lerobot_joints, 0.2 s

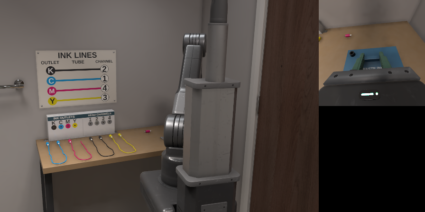R joints 28 55 106 -47 -45 -164, 615 -217 63, 85 13 -52, 15 -99 0, 43. Torso joints 471. Base. Camera -938 379 569, 93 -28 -23, -28 -96 2
{"j1.pos": 28.0, "j2.pos": 54.7, "j3.pos": 106.2, "j4.pos": -46.9, "j5.pos": -44.5, "j6.pos": -163.9, "grip.pos": 39, "t1.pos": 470.6, "forward.pos": 0.0, "left.pos": 0.0, "turn_left.pos": 0.0}

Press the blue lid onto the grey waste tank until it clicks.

{"j1.pos": 28.0, "j2.pos": 53.6, "j3.pos": 106.3, "j4.pos": -48.0, "j5.pos": -43.1, "j6.pos": -162.4, "grip.pos": 30, "t1.pos": 470.6, "forward.pos": 0.0, "left.pos": 0.0, "turn_left.pos": 0.0}
